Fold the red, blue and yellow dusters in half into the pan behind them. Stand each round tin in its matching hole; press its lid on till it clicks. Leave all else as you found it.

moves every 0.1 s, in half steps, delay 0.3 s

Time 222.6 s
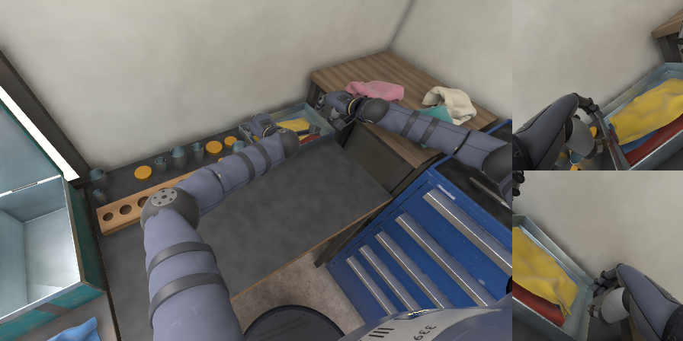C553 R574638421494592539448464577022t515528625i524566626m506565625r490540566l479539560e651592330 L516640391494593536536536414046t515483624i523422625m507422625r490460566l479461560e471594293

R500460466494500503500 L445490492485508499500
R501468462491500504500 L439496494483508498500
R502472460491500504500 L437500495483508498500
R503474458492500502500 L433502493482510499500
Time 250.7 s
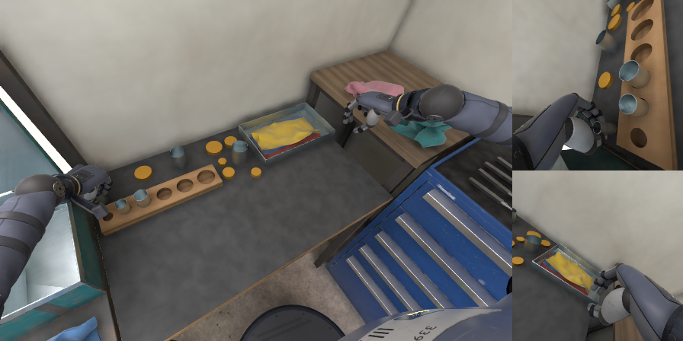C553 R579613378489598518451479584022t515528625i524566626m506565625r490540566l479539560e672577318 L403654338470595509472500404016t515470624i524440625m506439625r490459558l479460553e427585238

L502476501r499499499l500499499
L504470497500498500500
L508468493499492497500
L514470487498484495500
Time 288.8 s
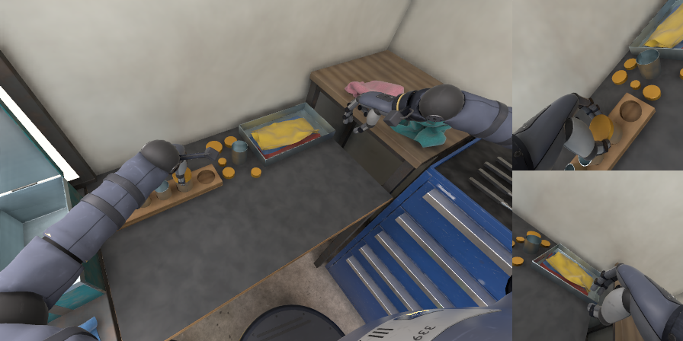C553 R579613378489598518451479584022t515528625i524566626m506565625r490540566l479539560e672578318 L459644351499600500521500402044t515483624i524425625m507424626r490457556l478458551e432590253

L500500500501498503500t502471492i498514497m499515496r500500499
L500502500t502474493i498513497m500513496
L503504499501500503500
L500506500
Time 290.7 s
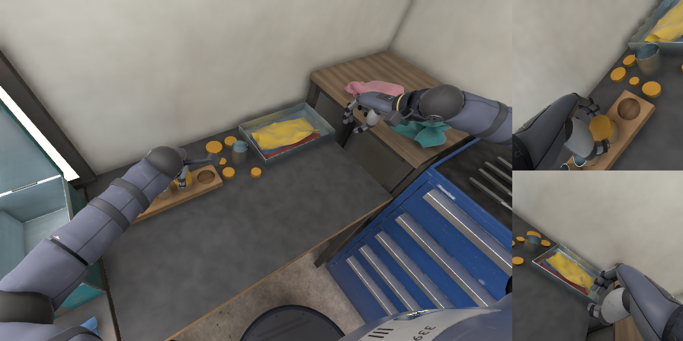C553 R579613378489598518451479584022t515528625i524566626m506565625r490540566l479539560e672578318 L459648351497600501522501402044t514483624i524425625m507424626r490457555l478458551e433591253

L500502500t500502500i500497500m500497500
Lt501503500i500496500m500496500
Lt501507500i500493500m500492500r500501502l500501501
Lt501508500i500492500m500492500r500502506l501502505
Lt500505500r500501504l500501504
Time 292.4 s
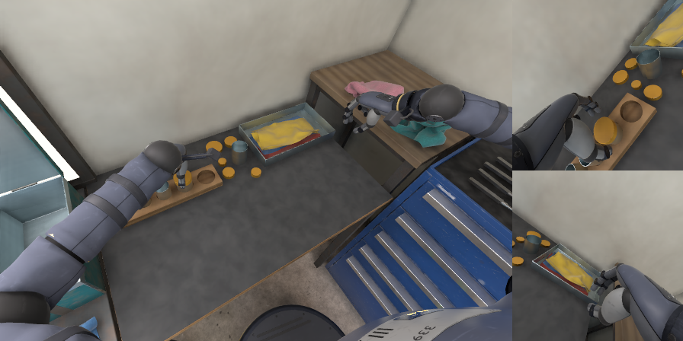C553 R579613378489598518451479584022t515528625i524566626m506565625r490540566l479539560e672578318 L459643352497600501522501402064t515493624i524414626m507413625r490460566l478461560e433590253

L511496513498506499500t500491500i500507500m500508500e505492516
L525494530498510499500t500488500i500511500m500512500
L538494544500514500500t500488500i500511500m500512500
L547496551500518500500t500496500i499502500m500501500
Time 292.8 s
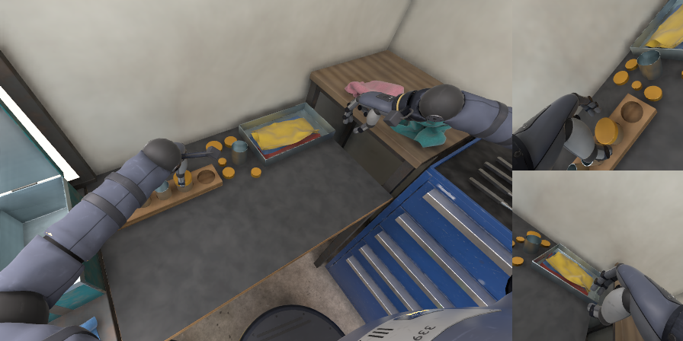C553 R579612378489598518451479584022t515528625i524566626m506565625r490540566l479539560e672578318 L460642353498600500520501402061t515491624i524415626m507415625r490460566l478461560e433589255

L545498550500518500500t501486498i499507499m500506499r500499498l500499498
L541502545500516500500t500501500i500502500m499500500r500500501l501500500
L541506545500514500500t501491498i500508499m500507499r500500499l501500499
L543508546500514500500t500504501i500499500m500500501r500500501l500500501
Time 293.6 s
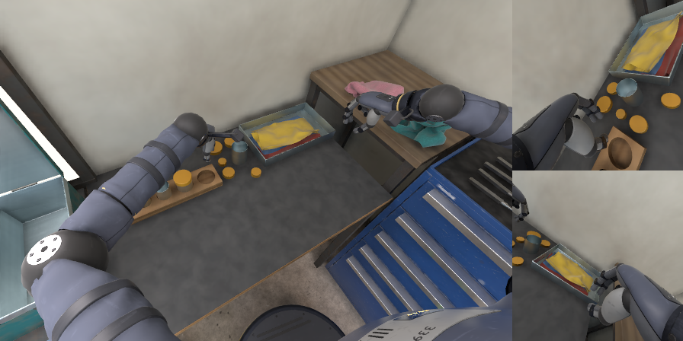C553 R580613378489598518451479584022t515528625i524566626m506565625r490540566l479539560e672578318 L479644374497600500496500400035t515478624i523428625m506427625r490460566l478461559e446591275

L518534517
L514538512500502500500
L508530507
L504520502
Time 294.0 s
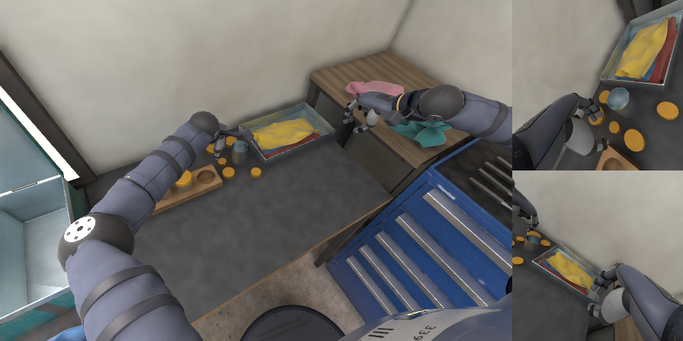C553 R579613378489598518451479584022t515528625i524566626m506565625r490540566l479539560e672578318 L484649378496600500491500400037t515479624i524428625m506427625r490460566l479461560e452593281

hold
L501502498
hold
L500500500
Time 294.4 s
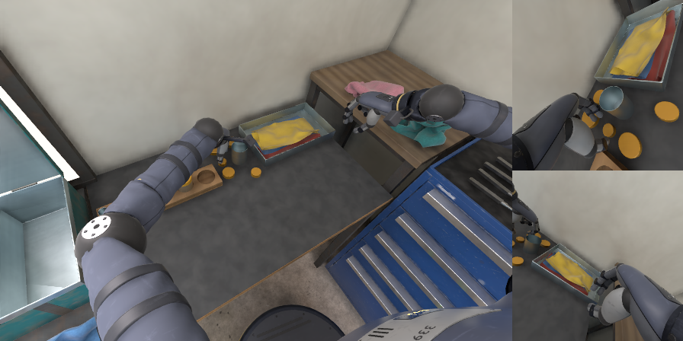C553 R579613378489598518451479584022t515528625i524566626m506565625r490540566l479539560e672578318 L485654379496600500491500400037t515479624i524428625m506427625r490460566l479461560e454595281

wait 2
L500504500
L500508500
L501514498
L501516498
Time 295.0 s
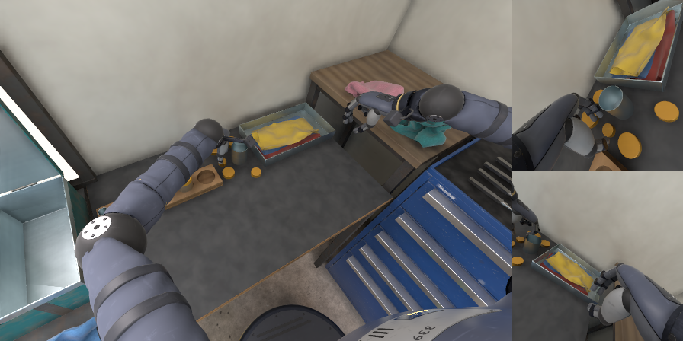C553 R579613378489598518451479584022t515528625i524566626m506565625r490540566l479539560e672578318 L485654379496600500491500400037t515479624i524428625m506427625r490460566l479461560e454595281

L500518500
L500518500
L500518500
L500518500
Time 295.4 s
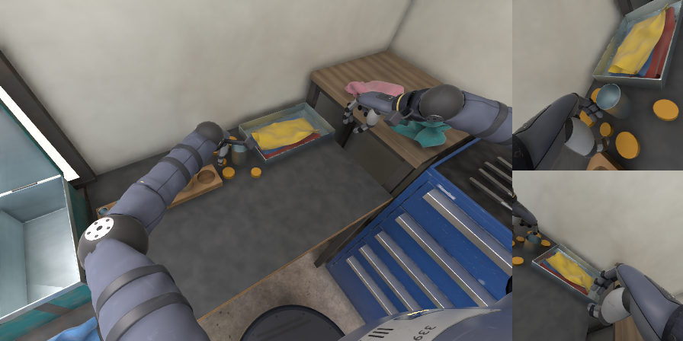C553 R580613378489598518451479584022t515528625i524566626m506565625r490540566l479539560e672578318 L485657379496600500491500400037t515479624i524428625m506427625r490460566l479461560e455597281

L498514499
L498510499
hold
L500502500
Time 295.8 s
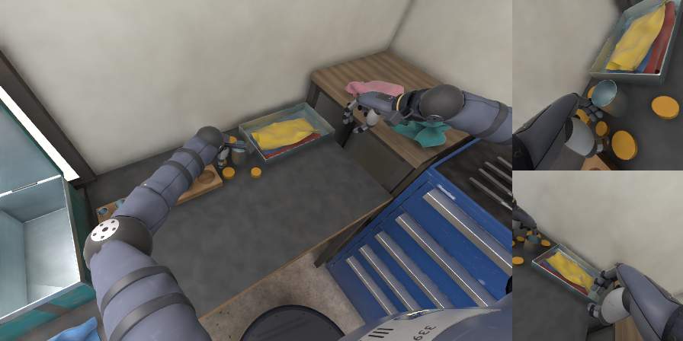C553 R580613378489598518451479584022t515528625i524566626m506565625r490540566l479539560e672578318 L485661379496600500491500400037t515479624i524428625m506427625r490460566l479461560e456599281

hold
hold
Lt500495500i500504500m500505500
Li500505500
Lt500495500i500505500m500506500
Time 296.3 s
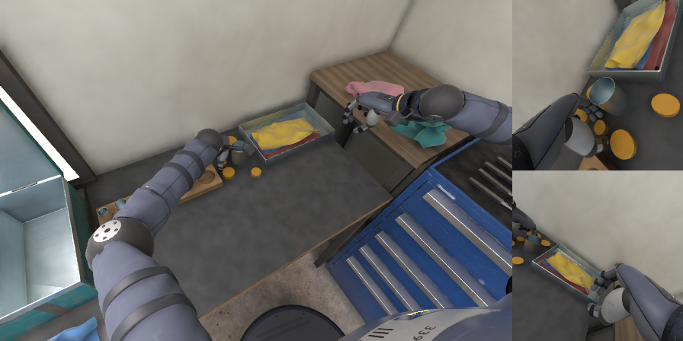C553 R580613378489598518451479584022t515528625i524566626m506565625r490540566l479539560e672578318 L485662379496600500491500400037t515479624i524428625m506427625r490460566l479461560e456599281

Lt500495500i500505500m500506500
Lt500496500i500505500m500506500
Lt500499500i500505500m500506500
Lt500496499i500502500m500502499
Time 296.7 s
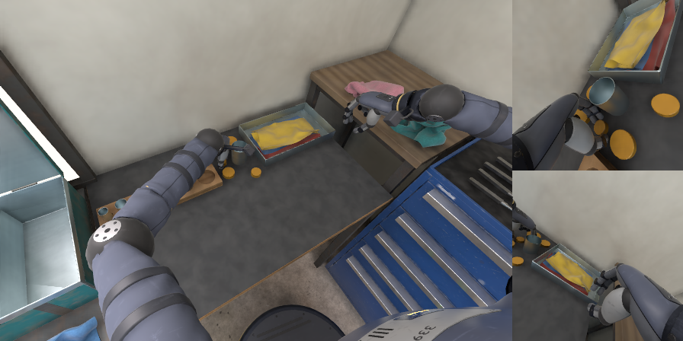C553 R579613378489598518451479584022t515528625i524566626m506565625r490540566l479539560e672578318 L485662379496600500491500400025t515473624i524433625m506433626r490460566l479461560e456599281

Lt501488497i499504499m500505498r500500498l500500498
Lt502480494i499507497m499507496r500500497
Lt502478493i499509497m499509496l501500497
Li499510497m499511496r500500497
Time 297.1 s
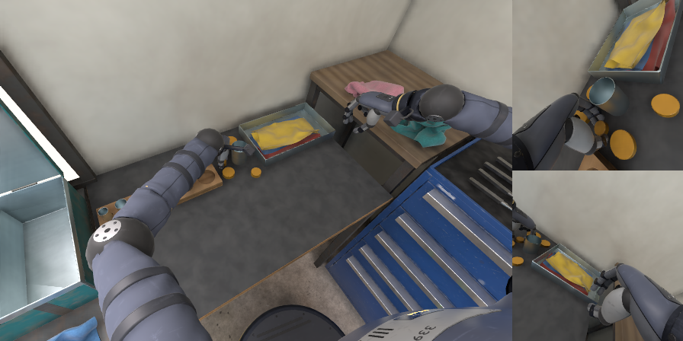C553 R580613378489598518451479584022t515528625i524566626m506565625r490540566l479539560e672578318 L485662379496600500491500400022t515473625i524435626m506436626r490460566l479461559e456599281

Lt501480494r500500497l501499497
hold
Lr500500497l500500498
Ll500500498
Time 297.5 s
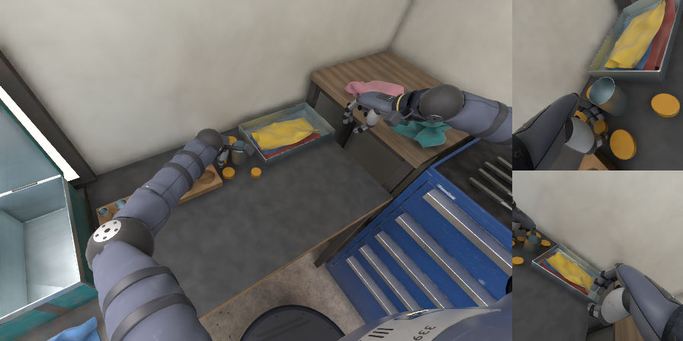C553 R579613378489598518451479584022t515528625i524566626m506565625r490540566l479539560e672578318 L485662379496600500491500400020t516471624i524436625m505436626r490460561l479460555e456599281

Lr500499497l500500498
hold
L500498500t500480494l500499498
L500492500i498510497r499499498
L500482500
L500466500
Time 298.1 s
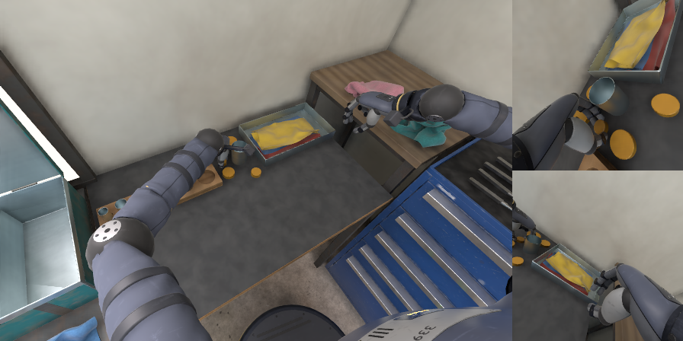C553 R579613378489598518451479584022t515528625i524566626m506565625r490540566l479539560e672578318 L485662379496600500491500400020t516471624i524436625m505436626r491459557l479460552e456599281

L498452499
L485442494e477468492
L471440486e469466485
L459448480e465472476
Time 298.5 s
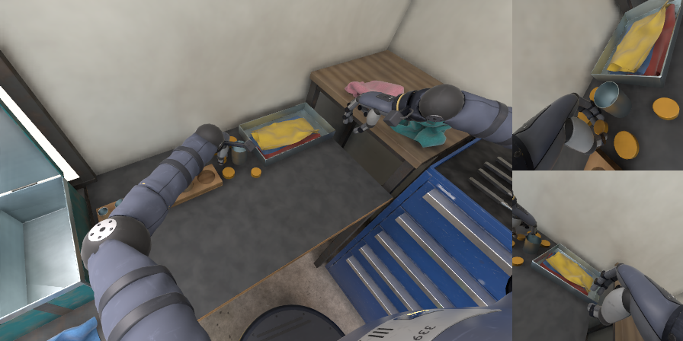C553 R580613378489598518451479584022t515528625i524566626m506565625r490540566l479539560e672578318 L485654379496600500491500400020t515471624i524436625m505436626r490458556l478459551e454596281

L450460475
L447472471
L447484468
L444488465
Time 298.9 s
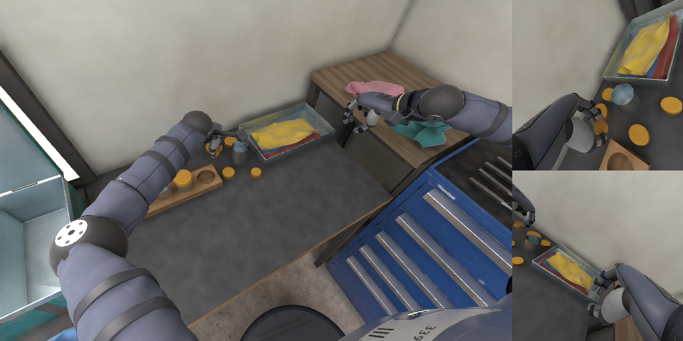C553 R579613378489598518451479584022t515528625i524566626m506565625r490540566l479539560e672577318 L477644375496600501491500400020t515471624i524436625m505436626r490458556l478459551e447590276

L441488463
L439490462
L437494461
L437494461e471488452
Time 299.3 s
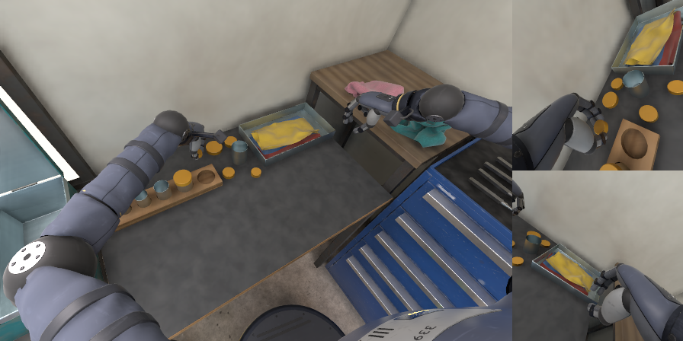C553 R580613378489598518451479584022t515528625i524566626m506565625r490540566l479539560e672577318 L465641368496600500491500400020t515471624i524436625m505436626r490458556l478459551e440589267

L439494462e474484456
L441496463
L442500461
L443502459
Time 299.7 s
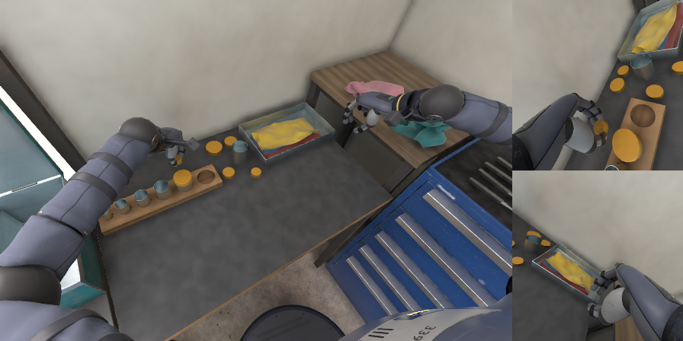C553 R579613378489598518451479584022t515528625i524566626m506565625r490540566l479539560e672577318 L449639358496600500491500400020t515471624i524436625m505436626r490458556l478459551e433586257

L443500458
L444502456
L445502454500498500500
L446504452
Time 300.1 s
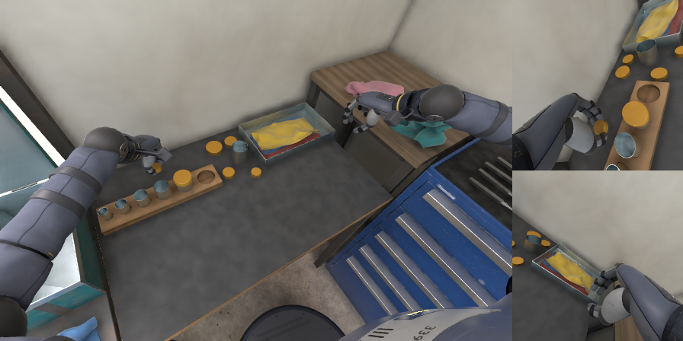C553 R579613378489598518451479584022t515528625i524566626m506565625r490540566l479539560e672577318 L438640351496600500491500400020t515471624i524436625m505436626r490458556l478459551e429585247

L449506451
L451504452
L452506451
L453510449502498501500
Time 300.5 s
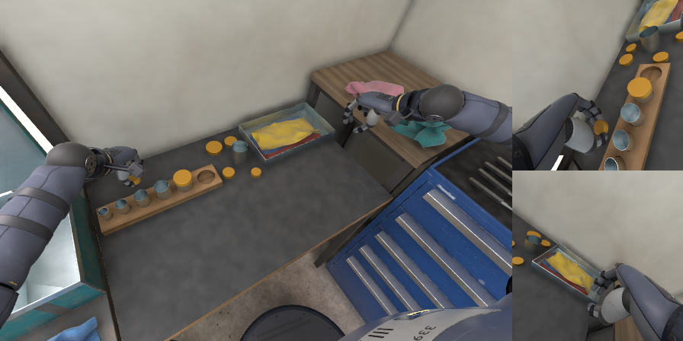C553 R579613378489598518451479584022t515528625i524566626m506565625r490540566l479539560e672577318 L427640340496600500492500400020t515471624i524436625m505436626r490458556l478459551e427584237

L455516448503498499500
L464520453503500499500
L471522461503500499500
L482518474
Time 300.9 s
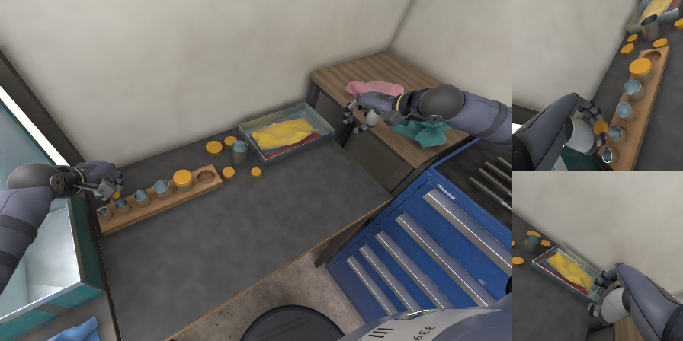C553 R579613378489598518451479584022t515528625i524566626m506565625r490540566l479539560e672577318 L416643329496600502493501400020t515471624i524436625m505436626r490458556l478459551e425583227

L490514485
hold
hold
hold
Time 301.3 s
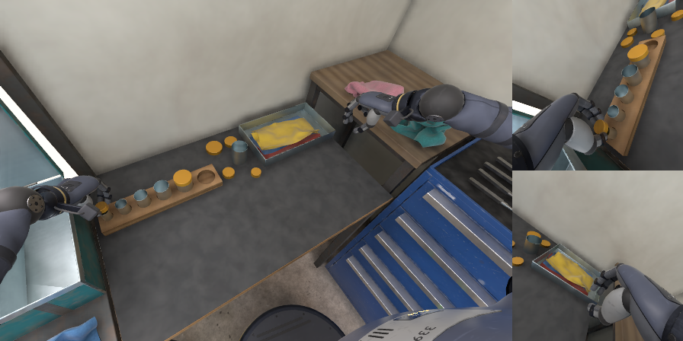C553 R579613378489598518451479584022t515528625i524566626m506565625r490540566l479539560e672577318 L412647323497600503492503400020t515471624i524436625m505436626r490458556l478459551e425583222

L500500500
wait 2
L501500498502500501500
L499502497501500503500
L499504497
L500506500
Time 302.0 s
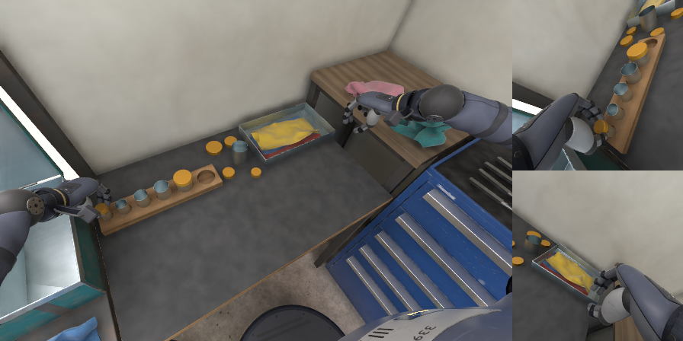C553 R579613378489598518451479584022t515528625i524566626m506565625r490540566l479539560e672577318 L412647323496600503492503400020t515471624i524436625m505436626r490458556l478459551e425583222

L500508500
L500510500
L500510500
L500508500e499496506
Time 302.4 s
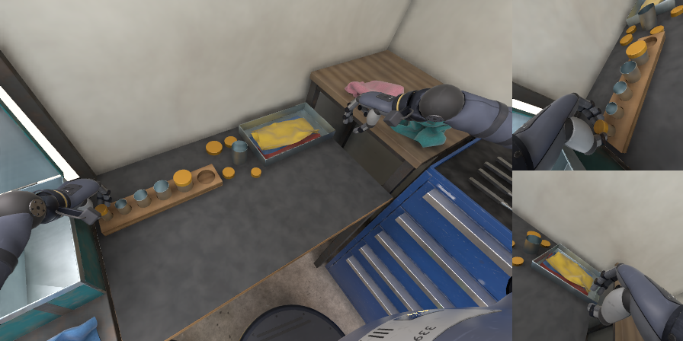C553 R579613378489598518451479584022t515528625i524566626m506565625r490540566l479539560e672577318 L412648323495600503492503400020t515471624i524436625m505436626r490458556l478459551e425583222

L500508500t500481494m501511495r500499499l500499500
L500506500
hold
hold
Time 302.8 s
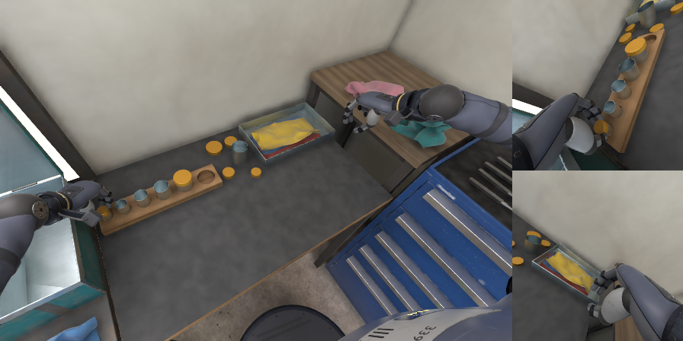C553 R579612378489598518451479584022t515528625i524566626m506565625r490540566l479539560e672577318 L412650323495600503493503400020t515471624i524436625m506436626r490458556l478459551e425583223

L500500500
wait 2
L500502500t503471489i497515495m499515493
L500504500t504467486i497517493m498518491
L500504500t504466486
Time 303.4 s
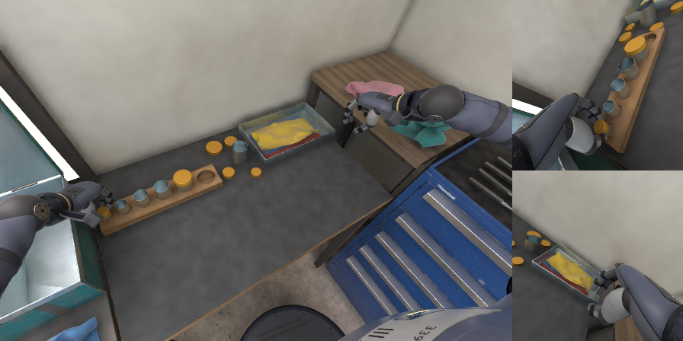C553 R579613378489598518451479584022t515528625i524566626m506565625r490540566l479539560e672577318 L412651323495600503492503400020t515471624i524436625m507436626r490457556l478458551e425583223

L501506498
L500510500i498517494
L500512500
L499512497
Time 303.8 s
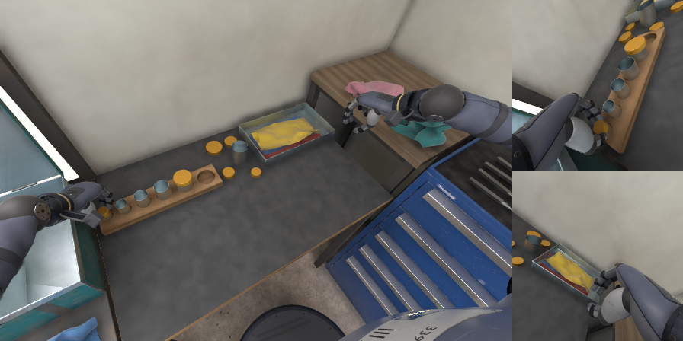C553 R580612378489598518451479584022t515528625i524566626m506565625r490540566l479539560e672577318 L412651323495600503493503400019t515471624i523437625m505437625r490457556l478458551e425583223

L499514497
L500516500
L501518498
hold
hold
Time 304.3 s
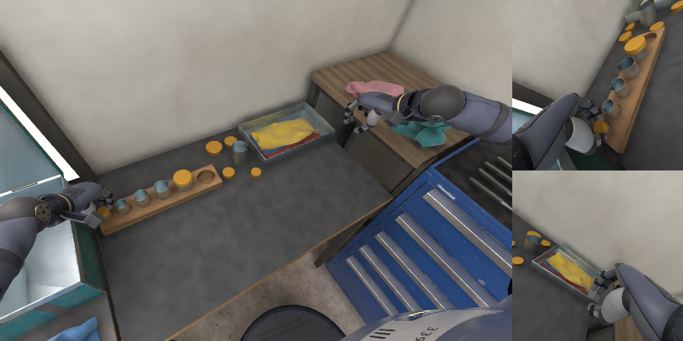C553 R580612378489598518451479584022t515528625i524566626m506565625r490540566l479539560e672577318 L412652323495600504493503400018t515471624i525437625m505437625r490457556l478458551e425583223

hold
L499512497
L499510497
L498506499
L498500499
L501496498
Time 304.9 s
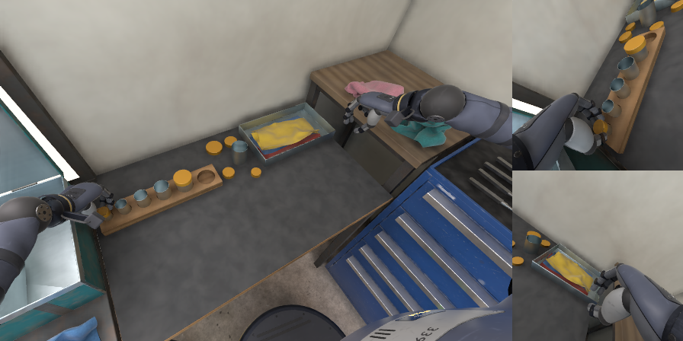C553 R580613378489598518451479584022t515528625i524566626m506565625r490540566l479539560e672577318 L412652323495600504493503400018t515471624i525437625m505437625r490457556l478458551e425583223

L501494498
L500490500
L500486500
L500486500
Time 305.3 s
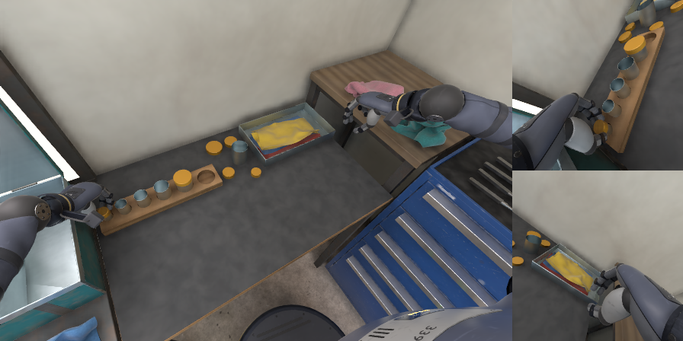C553 R579613378489598518451479584022t515528625i524566626m506565625r490540566l479539560e672577318 L412651323496600503492503400019t515471624i525437625m505437625r490457556l478458551e425583223

L500488500
L500490500t504466485i496517494m500516493
L500492500
hold
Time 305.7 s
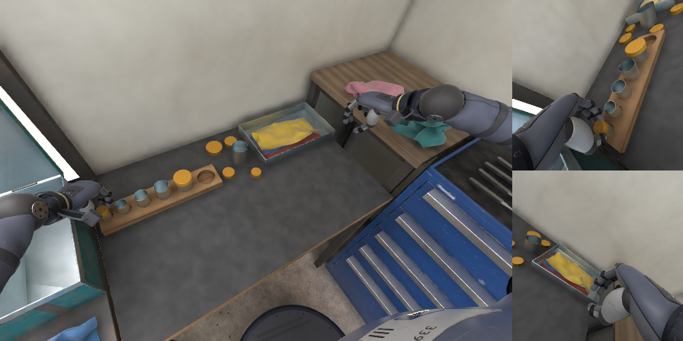C553 R580612378489598518451479584022t515528625i524566626m506565625r490540566l479539560e672577318 L412649323495600503492503400019t515471624i525437625m505437625r490457556l478458551e425582222

hold
hold
L500502500499500497500
L500502500500500496500
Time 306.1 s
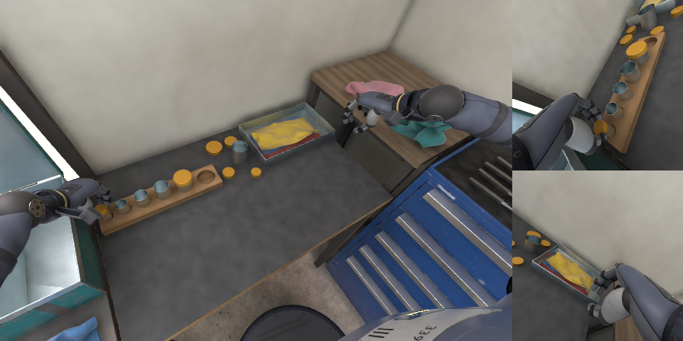C553 R579613378489598518451479584022t515528625i524566626m506565625r490540566l479539560e672577318 L412648323495600503492503400019t515470624i523436625m505437625r490457556l478458551e425582222

L500504500
L500506500
L500508500
L501510498
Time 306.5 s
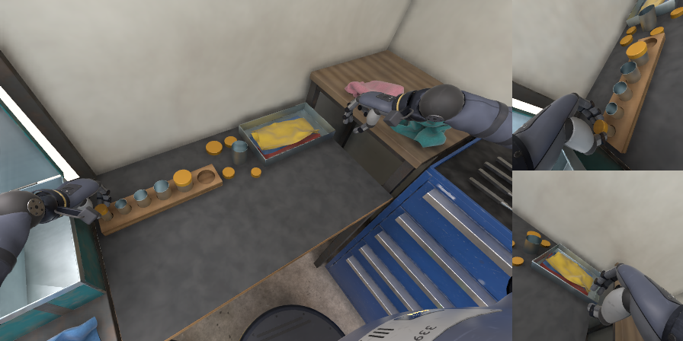C553 R579613378489598518451479584022t515528625i524566626m506565625r490540566l479539560e672577318 L412648323498600503493503400019t515470624i523436625m505437625r490457556l478458551e425582222

L501510498
L500510500
L500510500
L500508500
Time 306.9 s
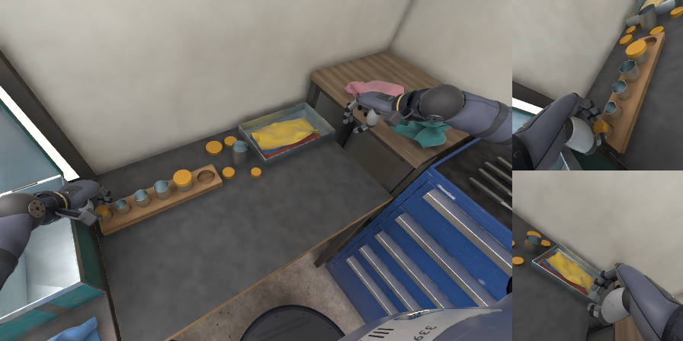C553 R579613378489598518451479584022t515528625i524566626m506565625r490540566l479539560e672577318 L412650323497600503493503400019t515470624i523436625m505437625r490457556l478458551e425583222

hold
hold
hold
Lt501482495i499509497m501509497
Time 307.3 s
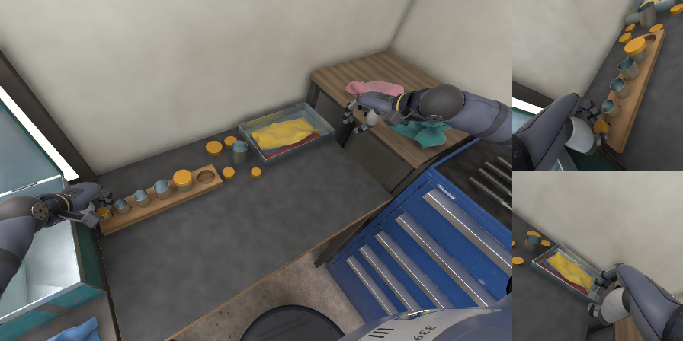C553 R579613378489598518451479584022t515528625i524566626m506565625r490540566l479539560e672577318 L412652323497600503493503400019t515470624i523436625m505437625r490457556l478458551e425584223

Lt500499500i500501500m500501500
Lt500501500i500498500m500499500
Lt500502500i500497500m499497500
Lt500503500i500496500m500496500
L500502500t500508500i500492500m500492500r500501502l500501501
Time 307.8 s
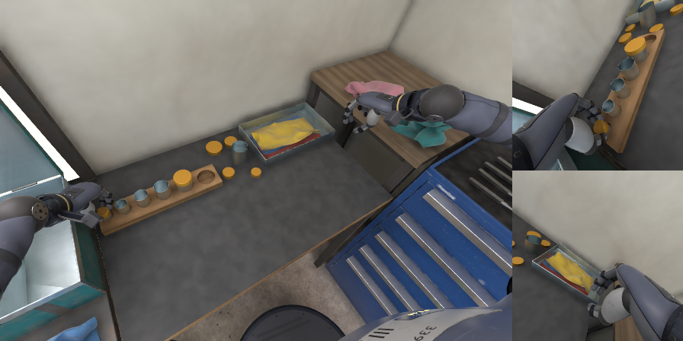C553 R580613378489598518451479584022t515528625i524566626m506565625r490540566l479539560e672577318 L412651323497600503493503400021t515472625i523436625m505436626r490457556l478458551e425584223

Lm501493500r500502506l500500503
Lt500505500i500496500r500501504l500501503
Lt500501500r500501503l501502506
Lr500501505
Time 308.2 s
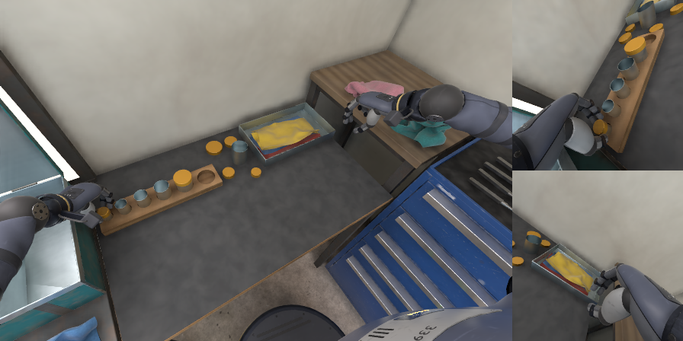C553 R579613378489598518451479584022t515528625i524566626m506565625r490540566l479539560e672577318 L412652323497600503493503400033t515477625i523429625m505429625r490458557l478459552e426584223

Ll500500503
Lr500500504l500500502
L500494500
L500486500
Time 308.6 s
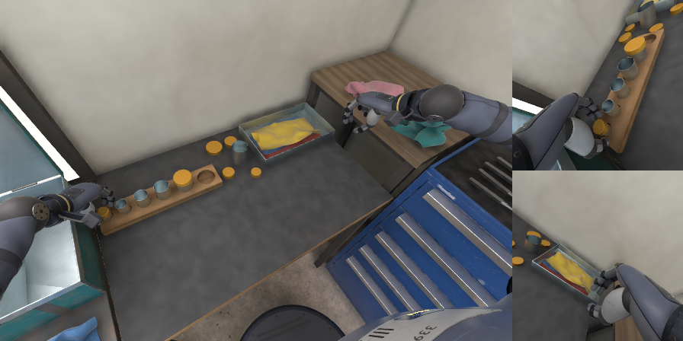C553 R579613378489598518451479584022t515528625i524566626m506565625r490540566l479539560e672577318 L412652323497600503493503400038t515480625i523427625m506426625r490460564l478461558e425584223

L504476502
L508466502
L507470504
L504484502
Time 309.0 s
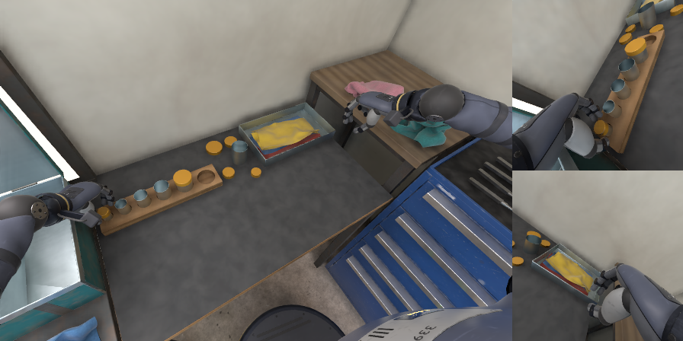C553 R579613378489598518451479584022t515528625i524566626m506565625r490540566l479539560e672577318 L412650323497600503493503400038t515480625i523427625m506426625r490460566l478461559e425583222

hold
hold
hold
L526484512497494501500t500507500i500493500m501493500
